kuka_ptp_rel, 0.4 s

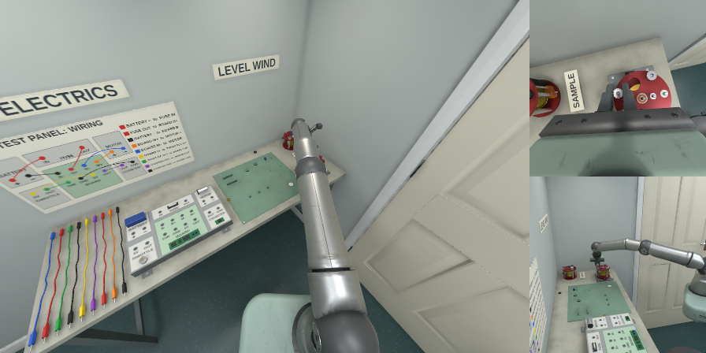R joints -5 73 -15 31 -17 64 71, 826 -90 104, 24 -49 -84, -89 -45 1, 15. Torso joints 530. Head 2 45. Camera 14 153 720, 70 3 -71, 4 -100 0

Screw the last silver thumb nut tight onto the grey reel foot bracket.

PTP_REL {A1 5.27, A2 -12.57, A3 9.65, A4 24.85, A5 -2.29, A6 -26.27, A7 -27.07}
GRIP(30.4)
